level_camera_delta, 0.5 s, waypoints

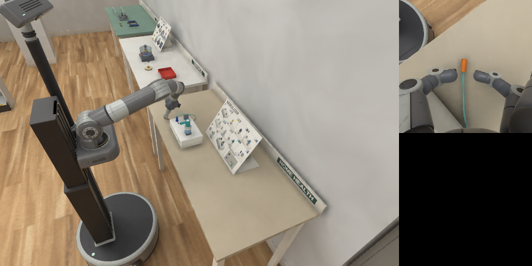R -214 1122 1444, -31 94 12, 26 -4 97, 28, tips 0 -26 158, 30 124 157, 0 25 160, -30 125 157. Base. Camera 1169, 2 67 74, 100 -3 0

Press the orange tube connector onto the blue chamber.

R493541502502505502494t500497500i500499500m500491500r500500500 B500500500
